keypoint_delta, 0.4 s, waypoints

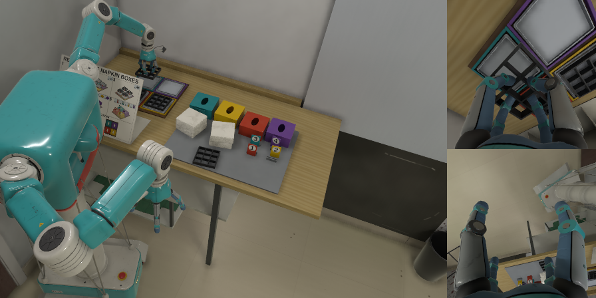R -109 887 638, 0 100 0, -10 0 99, 126, tips 0 -73 124, 73 0 123, 0 73 123, -72 0 123. L -293 1101 1664, -1 100 0, 95 1 -30, 31, tips 0 21 124, 23 0 123, 0 -23 124, -22 0 123. Base. Camera 2023, 7 70 71, 100 -9 0

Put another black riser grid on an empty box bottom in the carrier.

R500500500500500504501500495t500500500i500500500m500499500r500500500 L482501528485499505514499497t500492497i492500497m500511496r508500497 B500500500
